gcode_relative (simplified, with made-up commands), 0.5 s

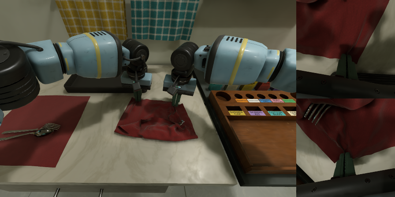R 593 -114 814, 0 0 -100, 27 96 0, 2. L 622 44 813, 0 0 -100, 15 99 0, 2. Base. Head 0 45. Camera 227 0 1204, 71 0 -71, 0 -100 0

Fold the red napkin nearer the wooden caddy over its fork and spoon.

T1 G91 G1 X-6.7 Y1.1 Z14.5 A0.0 B0.0 C1.3 S0.0
T2 G91 G1 X-7.9 Y-0.4 Z15.7 A-0.4 B0.3 C-0.4 S0.0
